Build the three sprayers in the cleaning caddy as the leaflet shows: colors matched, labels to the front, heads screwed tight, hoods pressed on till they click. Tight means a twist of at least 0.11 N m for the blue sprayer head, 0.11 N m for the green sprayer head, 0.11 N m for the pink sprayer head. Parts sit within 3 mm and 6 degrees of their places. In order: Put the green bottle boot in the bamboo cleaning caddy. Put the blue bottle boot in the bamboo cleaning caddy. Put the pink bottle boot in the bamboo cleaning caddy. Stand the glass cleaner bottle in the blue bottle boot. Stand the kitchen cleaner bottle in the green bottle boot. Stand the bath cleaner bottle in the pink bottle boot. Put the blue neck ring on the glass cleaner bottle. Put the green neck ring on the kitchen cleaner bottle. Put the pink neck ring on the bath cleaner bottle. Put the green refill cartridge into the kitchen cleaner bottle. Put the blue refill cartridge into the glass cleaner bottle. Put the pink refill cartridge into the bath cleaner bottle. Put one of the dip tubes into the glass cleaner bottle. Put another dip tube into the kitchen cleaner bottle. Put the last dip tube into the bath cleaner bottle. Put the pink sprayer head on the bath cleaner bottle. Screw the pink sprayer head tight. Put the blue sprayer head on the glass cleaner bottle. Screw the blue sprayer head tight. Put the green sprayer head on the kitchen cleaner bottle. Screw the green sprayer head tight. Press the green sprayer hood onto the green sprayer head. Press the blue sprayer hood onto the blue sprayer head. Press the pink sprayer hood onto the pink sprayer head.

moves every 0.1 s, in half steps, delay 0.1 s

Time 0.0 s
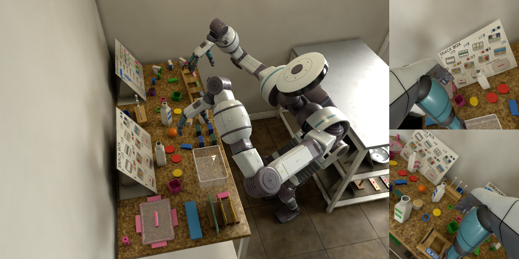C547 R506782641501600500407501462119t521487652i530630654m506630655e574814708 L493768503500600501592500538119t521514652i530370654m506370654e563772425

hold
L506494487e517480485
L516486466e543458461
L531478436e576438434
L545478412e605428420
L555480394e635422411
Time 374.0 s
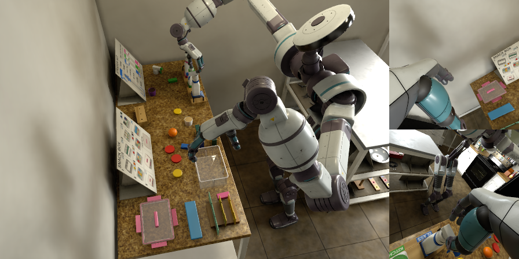C547 R495789647499600498581500442039t521528653i534587655m509588654e566681687 L513693404500600500598500521119t521514652i530370654m506370654e604726383

R503500496502386498500
R502498498502386498500
R500500500502386500500
R500502500502386500500
R500502500502386500500
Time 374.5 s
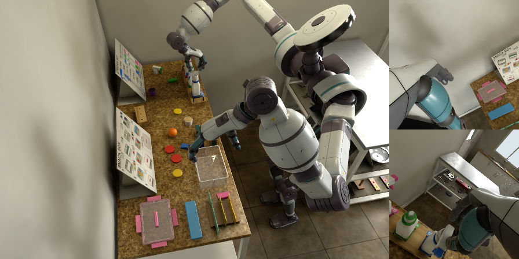C547 R495789647500600497592501538039t521528653i534587655m509588654e555676676 L513693403500600500598500521119t521514652i530370654m506370654e604726383

R500500500502386500500
R502498498502386502500
R502498498502386502500
R502500500502386502500
R502502500500386502500
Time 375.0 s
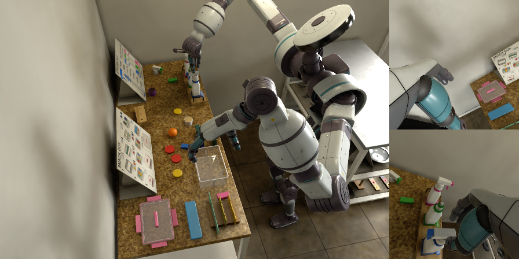C547 R495788647501600499516501599039t521528653i534587655m509588654e562671678 L513693403500600501598500521119t521514652i530370654m506370654e604726383

R502502500500390502500
R500502498500394502500e592498554
R500502498500396502500e593482538
R502498498500396502500e601486539
R503498496498396502500
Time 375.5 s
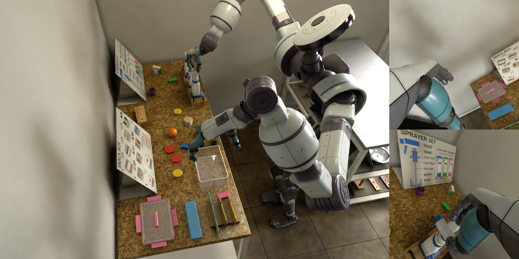C547 R494788647502600500428501570039t521528653i534587655m509588654e583670691 L513692404500600501598500521119t521514652i530370654m506370654e604726383

R502502498498398502500e582484520
R502502502498406502500
R502500502498422502500
R500500498496438501500
R498500498496444499500
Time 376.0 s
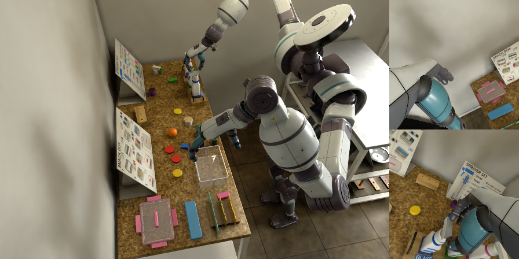C547 R495788647500600501400500496039t521528653i534587655m509588654e599663692 L513692404500600500598500521119t521514652i530370654m506370654e604726383

R498498500498446500500
R496496499500440502500e413408366
R496498497498434502500e422450399
R500502500498432498500e434482434
R504504503499420496500
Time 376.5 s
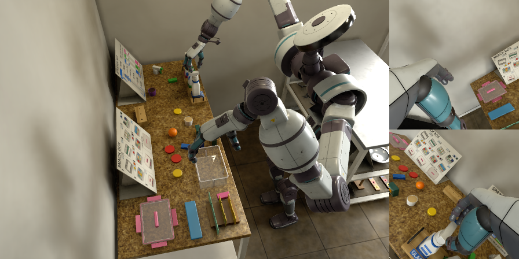C547 R494788646498600501416499446039t521528653i534587655m509588654e584643668 L513693403500600501598500521119t521514652i530370654m506370654e604726383

R504502503498402498500
R502502500499388496500
R500504498501386496500e419540478
R500514498501402496500
R500526498501426496500
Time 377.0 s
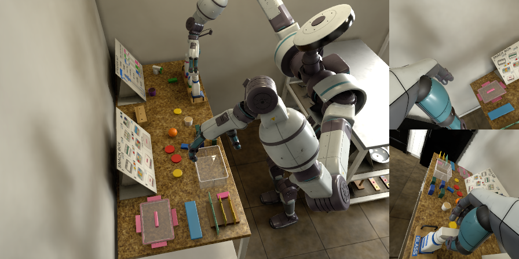C547 R494788646498600500490500400039t521528653i534587655m509588654e567648660 L513692404500600500598500521119t521514652i530370654m506370654e604726383

R504538501499456496500
R504540503499480496500
R504530503500494498500
R502514500
R500502498500500500500
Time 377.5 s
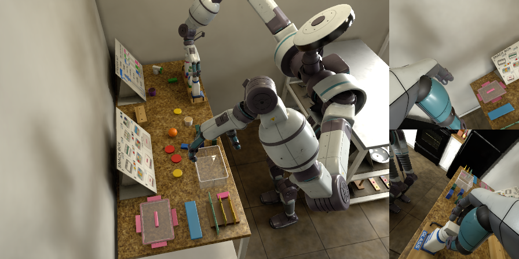C547 R495796647500600499518499402039t521528653i534587655m509588654e557657660 L513692404500600500598500521119t521514652i530370654m506370654e604726383

hold
hold
hold
Rt500503500i500497500m500498500
Rt500505500i500495500m500496500
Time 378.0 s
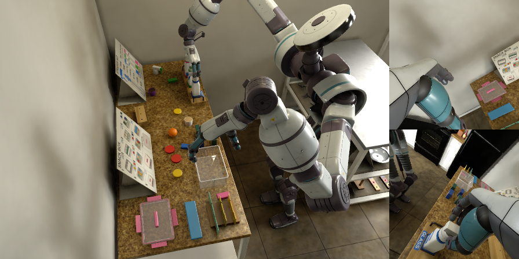C547 R495796646500600499518499402038t521529653i534587655m509588654e557657660 L513692404500600500598500521119t521514652i530370654m506370654e604726383

Rt500505500i500495500m500496500
Rt500504500i500495500m500496500
Rt500504500i500495500m500496500
Ri500495500m500496500
Rt500504500i500495500m500496500
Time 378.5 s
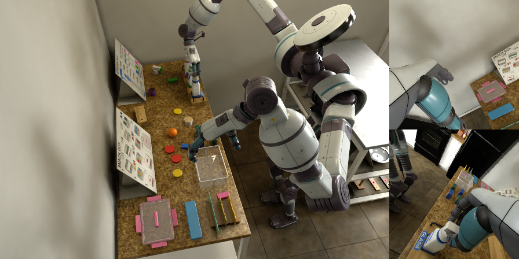C547 R495796646500600499518499402025t521535653i534579655m509582654e557657660 L513692404500600500598500521119t521514652i530370654m506370654e604726383

Rt500504500i500495500m500496500
Rt500501500i500499500m500496500
Rt500499500m500496500
R500502500500508500500t500503499i499497499m500499500
R500502500498530500500t502518495i498490497m500494497e515490507
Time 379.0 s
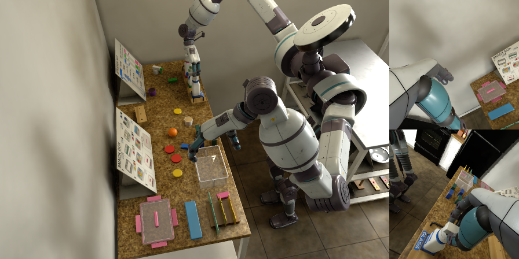C547 R495796646500600499518499402020t521536653i534576655m509577655e557657660 L513692404500600500598500521119t521514652i530370654m506370654e604726383

R502502500498560500500t503531489i497484494m499489494
R502500500500590500500t505537485i497481493m499484492
R502500500500610500500
R502500502500616502500t505535486
R502500502500612502500
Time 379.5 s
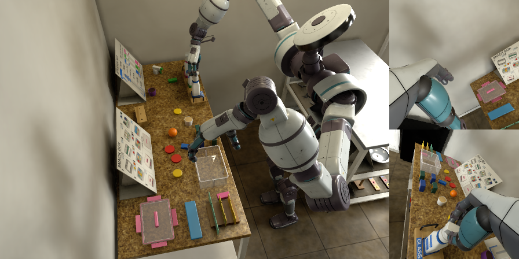C547 R494797646501600499450499413015t521540652i534574654m510577654e567652664 L513692404500600501598500521119t521514652i530370654m506370654e604726383

R502500502500596502500
R500500502502580502500
R502500500502572500500e596572616
R504500501502576500500e581588609
R502500500502584502500e544574574
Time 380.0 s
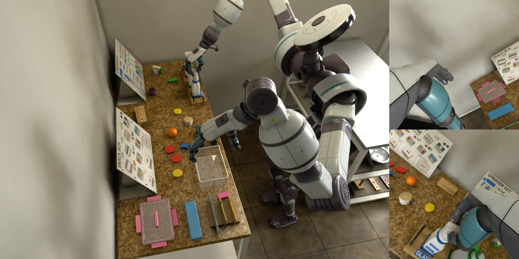C547 R495797646501600499404501474016t521539653i534574654m510577654e589656683 L513693403500600501598500521119t521514652i530370654m506370654e604726383

R496500499502590502500e506562546
R494500497502596502500e475556528
R496500497502600500500
R498500500504604501500e423534489
R502500502502604500500e407514464
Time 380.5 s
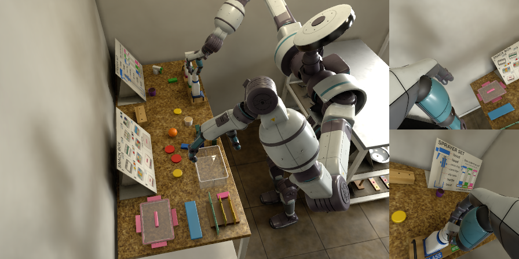C547 R494797647500600498416501554016t520539653i534574654m510577654e590672695 L513692403500600500598500521119t521514652i530370654m506370654e604726383

R500500502502604498500
R500500500502610498500
R500500498502618498500t506535486m498484493e394492421
R498500498502622498500
R498500498503622496500
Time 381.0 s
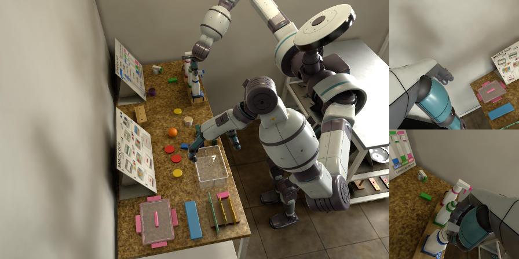C547 R495797647499600498500502600016t520539653i534574655m509577654e566674684 L513692404500600500598500521119t521514652i530370654m506370654e604726383

R500500498501622496500
R500500500500622498500
R498500500500622498500
R498500500498612498500
R498500500498584498500
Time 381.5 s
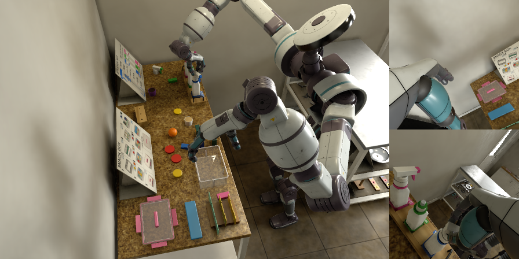C547 R495797647500600499588501547016t520539653i533574655m509577654e552678675 L513692404500600500598500521119t521514652i530370654m506370654e604726383

R500500500498556498500
R500500500498542498500
R500500500500540500500
R498500500500540500500
R500500500500540500500
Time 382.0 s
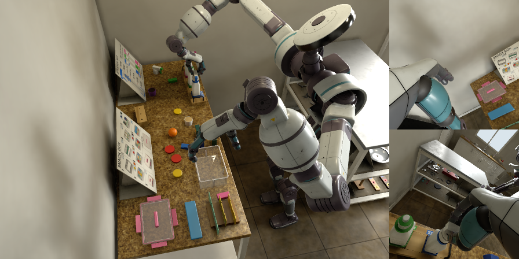C547 R495797647500600499600500500016t520539653i533574655m509577654e553682678 L513692404500600500598500521119t521514652i530370654m506370654e604726383

R500500502500540500500
R500500502498540500500
R500500500498540500500
R500500500500540500500
R500500500500540502500
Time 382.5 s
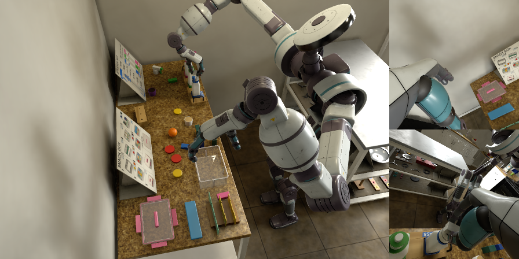C547 R495797647501600499594499465016t520539653i533574655m509577654e556684682 L513692404500600500598500521119t521514652i530370654m506370654e604726383

R500500500500550502500
R500500500500578502500e556520552
R500500502500602500500t507535486
R501500504498606500500
R502500502498600502500e585496549
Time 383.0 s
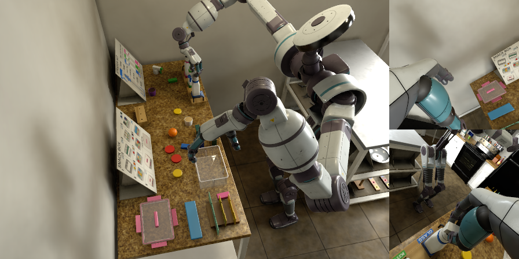C547 R495797647501600500552500415016t521539653i533574655m509576654e567687691 L513693404500600501598500521119t521514652i530370654m506370654e604726383

R502500500498588502500
R502500500500576502500
R500500500500552502500
R500500502500524502500
R500500502500506502500
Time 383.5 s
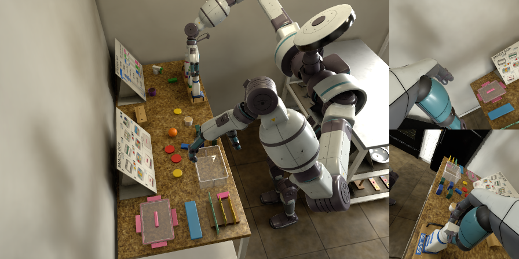C547 R495797647500600499491499400016t521539653i534574655m509576654e584684699 L513693403500600501598500521119t521514652i530370654m506370654e604726383

hold
hold
Rt505530489i498484494m499487494
Rt502513497i499493498m499494498
Rt500499500i499500500m500500501
Ri499501500m500501500
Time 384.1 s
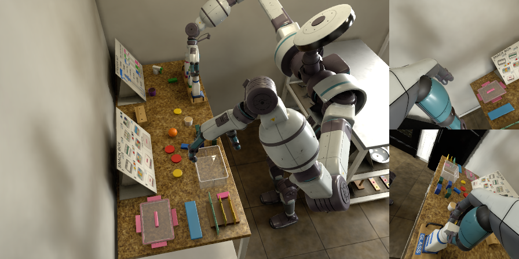C547 R495797647500600499490499401017t521538653i534574655m509576654e585684699 L513692404500600500598500521119t521514652i530370654m506370654e604726383

Ri500501500
Rt500500499i500501499m500501499
Rt500499500i500502500m500502500
Rt501495500i500508500m500507500
Rt501491500i500511500m500511500
Rt501493500m500508500
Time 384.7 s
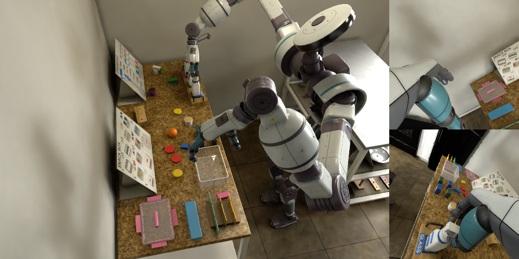C547 R495797647499600499490499401027t521534653i533581655m509582654e585683699 L513692404500600500598500521119t521514652i530370654m506370654e604726383

Ri500504500
Rm500500501
R500498500
R500480500500494500500m500499500
R500458500500484500500t500501500
R500458500500456500500
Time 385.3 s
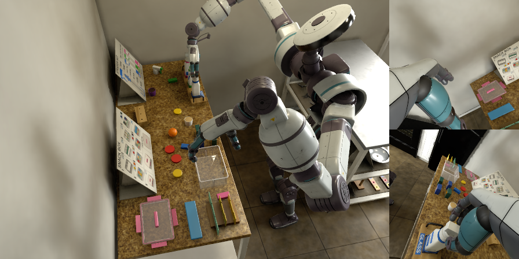C547 R495795647500600499491499400039t522528653i533587655m509588655e585683699 L513692404500600500598500521119t521514652i530370654m506370654e604726383

R500474498500422500500e443512478
R498492500500402498500
R494498499502398498500
R496502499502398498500
R500500498502398498500
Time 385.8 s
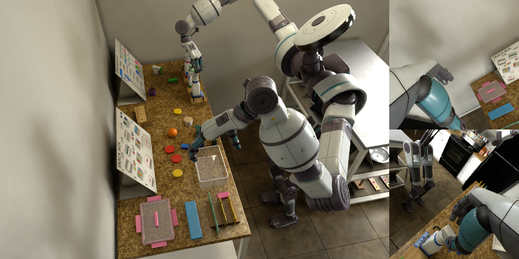C547 R495789648499600498554499416038t522529653i533587655m509587654e572684693 L513692404500600500598500521119t521514652i530370654m506370654e604726383

R502500498502398498500
R500502498502396498500
R498502498502396498500
R498502498502396498500
R500502500502398500500
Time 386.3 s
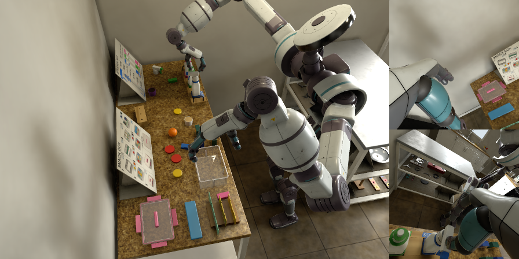C547 R495789647500600498600500492038t522529653i533587655m509587654e557680680 L513692404500600500598500521119t521514652i530370654m506370654e604726383

R500500500502398500500
R502498500502398500500
R502500498502396500500
R502502498502396502500
R500502500502398502500
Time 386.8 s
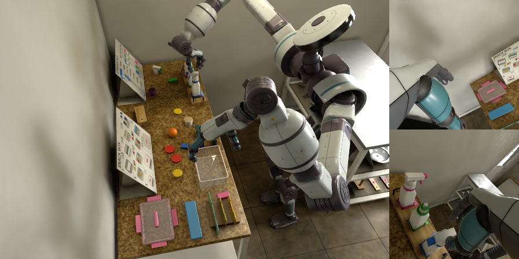C547 R495789647501600498567501574038t522529653i533587655m509587654e557674676 L513692404500600500598500521119t521514652i530370654m506370654e604726383

R500510500500412502500
R500522500500430500500
R502536500500456500500
R500540500500478502500
R500532498500492502500
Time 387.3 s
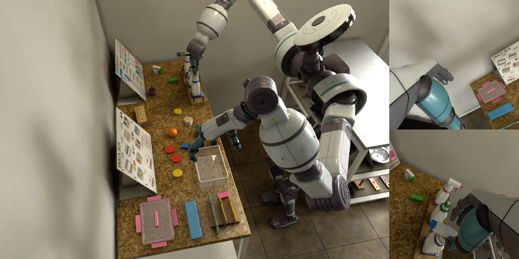C547 R495793647502600499504501600038t522529653i533587655m509587654e564673681 L513692404500600501598500521119t521514652i530370654m506370654e604726383

hold
hold
R500500500
Rt500499500
Rt500503500i500496500m500496500
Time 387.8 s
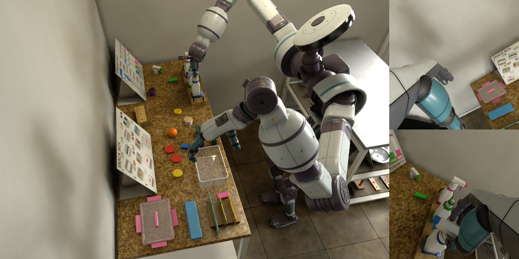C547 R495797647501600499501501600038t522529653i533587655m509587654e563675682 L513692404500600500598500521119t521514652i530370654m506370654e604726383

Rt500504500i500495500
Ri500495500m500496500
Rt499503500i500495500m500496500
Rt499503500i500495500m500496500
Rt500503500i500495500m500496500
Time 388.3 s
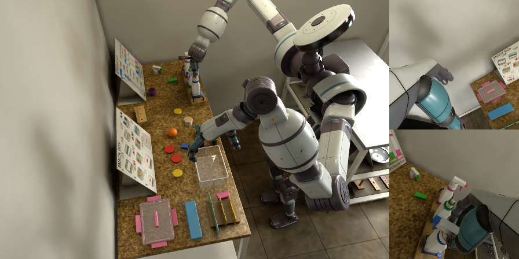C547 R495797647501600499501501600029t522533653i533581655m509582654e563675682 L513692404500600500598500521119t521514652i530370654m506370654e604726383

Rt500503500i500495500m500496500
R500500500t500503500i500495500m500496500
Rt500500501i500495500m500496500
Rt500499500i500500499m500495500
R500500500500518500500i500501499m500495500
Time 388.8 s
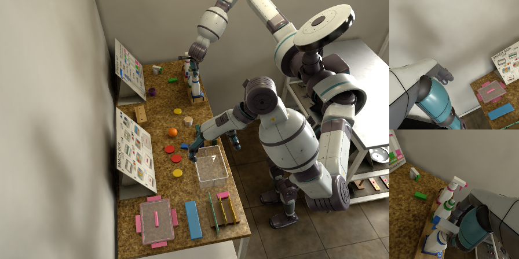C547 R495797647501600499501501600020t521535653i534575655m509576654e563675682 L513692404500600500598500521119t521514652i530370654m506370654e604726383

R500502500500542500500m500499500
R498502498502570500500t501513497i499494499m500497498
R498502498502592500500t503527492i498487496m499491495
R498502498500606500500t504538486i497481494m499484492
R500502500498610500500m498483491
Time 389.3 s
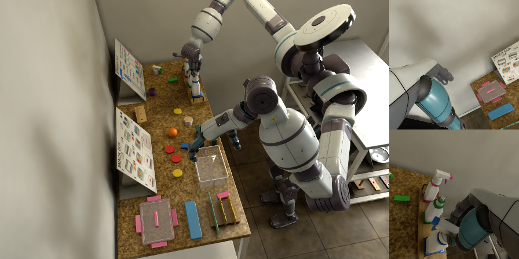C547 R495797647500600499544501590017t521537653i533574654m509574654e556676677 L513692404500600500598500521119t521514652i530370654m506370654e604726383

R502502500498610498500e481532503
R502502500498610498500
R500502500498610498500i497482493
R498502500498610500500m500483492
R498502500498610500500
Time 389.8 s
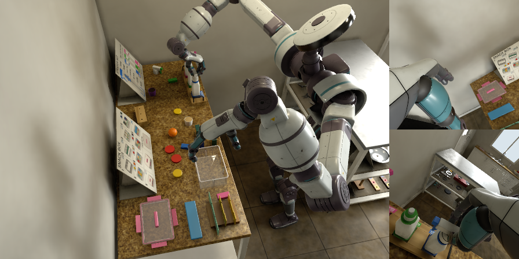C547 R495797647500600500599500513016t520538653i533573654m508574654e552683678 L513692404500600500598500521119t521514652i530370654m506370654e604726383

R500502500498612500500
R500502502498612502500e567534570
R500502502498610502500
R500502502496604501500
R500502500496596501500
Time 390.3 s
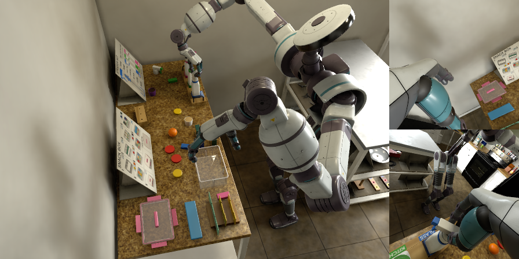C547 R495797647500600501566500425016t520538653i533573654m509574654e566689691 L513693404500600501598500521119t521514652i530370654m506370654e604726383

R500502500498580502500
R500502500498566502500
R498502500498550502500t508536486i498484493m498482491
R498502500500536502500
R498502502500520502500
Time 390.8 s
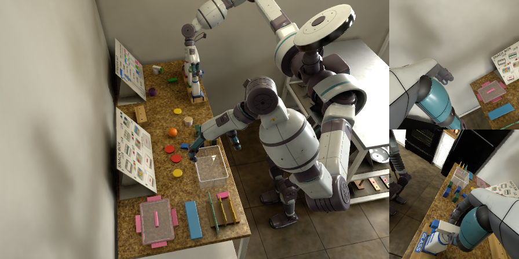C547 R495797646501600499505499400015t517538653i533571654m509575654e582691701 L513692404500600501598500521119t521514652i530370654m506370654e604726383

hold
Rt512536486m498480490
hold
Rt511532489i497487495m499481491
Rt505515496i499494498m500491497
Rt500500499i501500500m501500500
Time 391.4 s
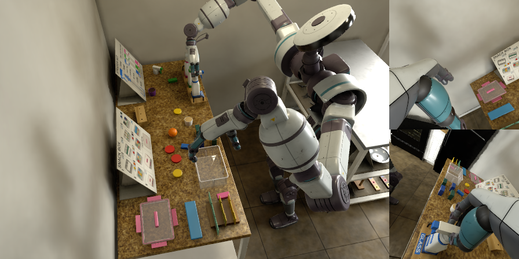C547 R495797647500600499497499400015t517538653i533570654m509576655e585690702 L513692404500600500598500521119t521514652i530370654m506370654e604726383

R500502500t500499500i500501500m499501500
hold
Rt501500500i500501500m499501500
Rt501499500i500502500m500502500
Rt501496500i500508500m500505500
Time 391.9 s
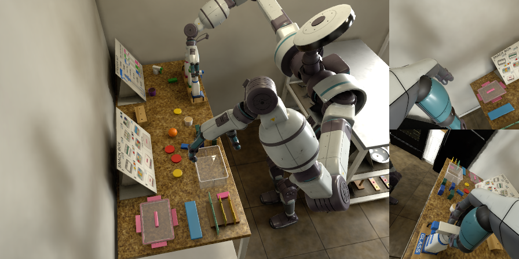C547 R494797647500600499497499400020t516535653i534572654m509579655e585690702 L513692404500600500598500521119t521514652i530370654m506370654e604726383

Rt503493500i500512500m500508499
Rt504496500
Rt503499501i500506501m500503500
Rt502501500
Rt501501500m500499500
R500486500t501501500
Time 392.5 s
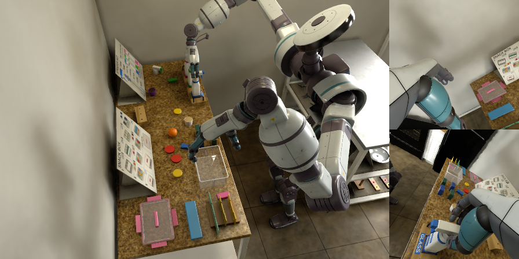C547 R494797647500600499497499400036t520530653i534585655m509586655e585690702 L513692404500600500598500521119t521514652i530370654m506370654e604726383

R500468500
R500450500
R500444498
R500446498
R500454500
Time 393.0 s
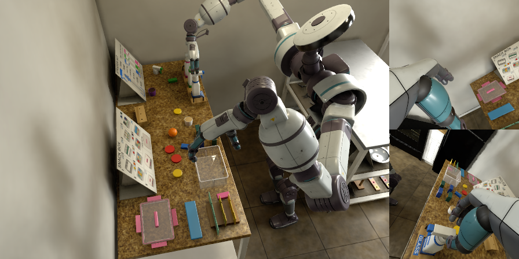C547 R494789646500600499496499400034t521531653i534585655m509586654e587685701 L513692404500600500598500521119t521514652i530370654m506370654e604726383

R500472502
hold
hold
R498500500
hold
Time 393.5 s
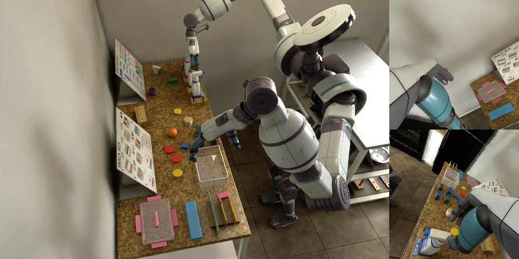C547 R494782647500600499497499400034t521531653i534585655m509586654e589682700 L513692404500600500598500521119t521514652i530370654m506370654e604726383

B505502500
B516508500
B531515500
B543521500
R488504490502500498500 B551525500
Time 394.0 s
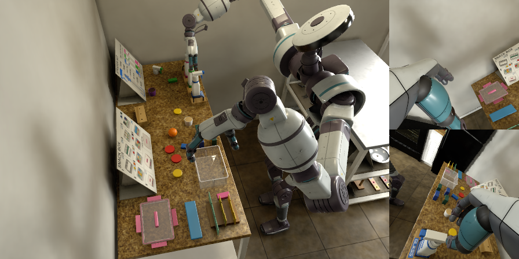C547 R491782644499600498497498400034t521531653i534585655m509586654e584682696 L510691401499600500598501521119t521514652i530370654m506370654e599726379

B553526500
B550524500
R506498503 B540519500
B527513500
B512506500
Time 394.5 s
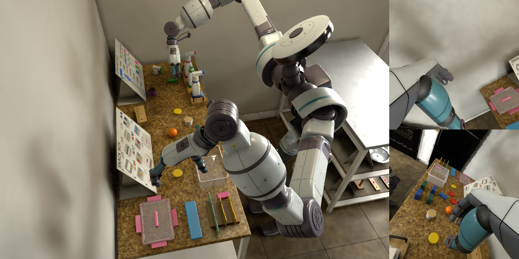C547 R466782624500600500497500400034t521531653i534585655m509586654e561681678 L484693381500600501598499521119t521514652i530370654m506370654e577726362

hold
hold
hold
hold
hold
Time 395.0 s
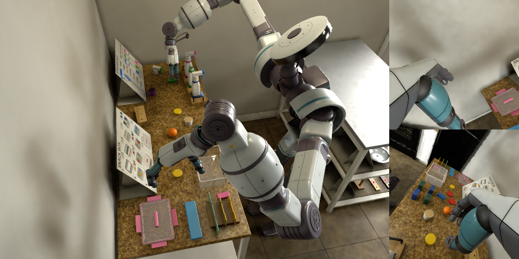C547 R465782624500600499497499400034t521531653i534585655m509586654e559681676 L484692381500600500598500521119t521514652i530370654m506370654e574726360

hold
hold
hold
hold
hold
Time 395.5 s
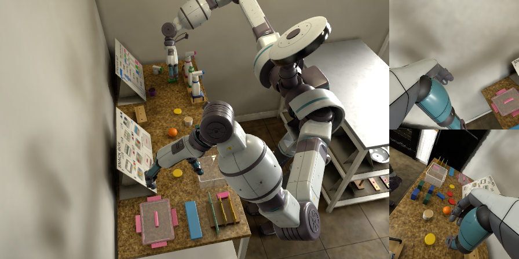C547 R464782623500600499497499400034t521531653i534585655m509586654e559681676 L483692380500600501598500521119t521514652i530370654m506370654e574726360

R489502518500484500500t500497500i500503500m500503500
R479504537500468500500t500495500i500505500m500505500
R473512554500456500500e457554505
R471522564500450498500e443540490
R470528570500446498500e423508465
